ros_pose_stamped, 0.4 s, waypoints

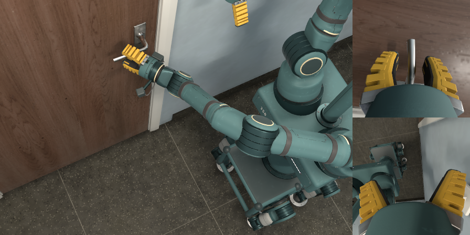R 258 -359 1240, 0 0 -100, 0 -100 0, 87. L 544 -442 1021, 55 -84 -6, 0 -7 100, 45. Camera 840 235 2393, -23 -29 -93, -89 45 8
right_pose: {position: {x: 0.2579, y: -0.3592, z: 1.2401}, orientation: {x: 1.000, y: 0.000, z: 0.000, w: 0.000}}
right_gripper: {position: 0.0870}
left_pose: {position: {x: 0.5442, y: -0.4418, z: 1.0213}, orientation: {x: 0.702, y: 0.192, z: 0.210, w: 0.653}}
left_gripper: {position: 0.0450}

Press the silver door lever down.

right_pose: {position: {x: 0.2579, y: -0.3591, z: 1.2402}, orientation: {x: 1.000, y: 0.000, z: 0.000, w: 0.000}}
left_pose: {position: {x: 0.5485, y: -0.4478, z: 1.0212}, orientation: {x: 0.701, y: 0.194, z: 0.209, w: 0.653}}
left_gripper: {position: 0.0051}
